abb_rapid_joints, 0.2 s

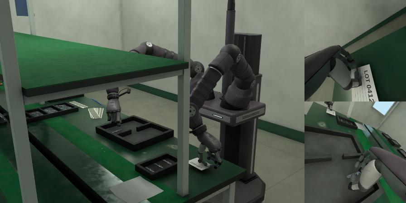R joints 25 52 38 82 -21 38 -42, 690 -147 42, -10 11 -99, 60 80 3, 9, tips 16 23 121, 16 61 123, 7 35 80, -9 33 70, -22 32 63. L joints 8 47 -6 88 -62 64 133, 630 452 14, -2 -1 -100, 24 -97 0, 3, tips 17 -28 121, 17 -55 123, 7 -36 70, -9 -34 61, -22 -34 55. Torso joints 439. Camera 1544 1262 671, -58 -76 -29, -79 61 -2
T_ROB_R: MoveAbsJ [24.8,51.9,38.2,82.0,-20.6,37.7,-42.3], vmax, fine, tool0;
T_ROB_R: g_MoveTo 9.2;
T_ROB_R: Set_thumb [15.8,23.4,121.4];
T_ROB_R: Set_index [16.2,60.5,123.0];
T_ROB_R: Set_middle [6.5,34.7,80.0];
T_ROB_R: Set_ring [-9.2,32.6,69.8];
T_ROB_R: Set_little [-22.3,31.9,62.9];
T_ROB_L: MoveAbsJ [7.8,47.5,-5.7,87.9,-61.7,63.7,133.2], vmax, fine, tool0;
T_ROB_L: g_MoveTo 2.7;
T_ROB_L: Set_thumb [16.7,-27.9,121.5];
T_ROB_L: Set_index [17.0,-54.8,123.2];
T_ROB_L: Set_middle [6.6,-36.4,69.8];
T_ROB_L: Set_ring [-9.3,-34.4,61.1];
T_ROB_L: Set_little [-22.4,-33.7,55.0];
Set_torso [439.5];

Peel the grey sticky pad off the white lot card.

T_ROB_R: Set_thumb [15.8,22.7,121.3];
T_ROB_R: Set_index [16.2,60.4,122.5];
T_ROB_R: Set_middle [6.5,34.8,79.7];
T_ROB_R: Set_ring [-9.2,32.5,69.9];
T_ROB_R: Set_little [-22.3,31.9,63.0];
T_ROB_L: MoveAbsJ [8.0,48.5,-6.0,87.8,-62.1,62.9,133.8], vmax, fine, tool0;
T_ROB_L: g_MoveTo 0.4;
T_ROB_L: Set_thumb [16.6,-30.5,119.7];
T_ROB_L: Set_index [17.7,-50.8,121.1];
T_ROB_L: Set_middle [6.6,-36.7,69.0];
T_ROB_L: Set_ring [-9.3,-35.5,60.4];
T_ROB_L: Set_little [-22.4,-34.6,54.0];
